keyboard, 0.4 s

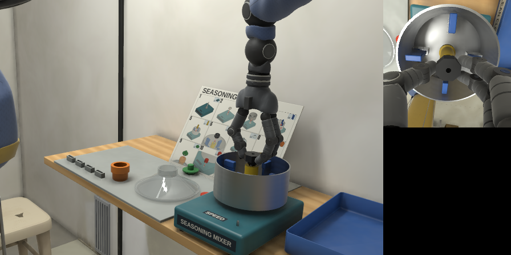R 173 330 1040, 0 100 -2, 78 -2 -63, 33, tips 0 -28 177, 15 28 178, -15 29 178. Base. Camera 523, 1 25 97, 100 -5 0

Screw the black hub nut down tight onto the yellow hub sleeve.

> d1 w1 e43 x15
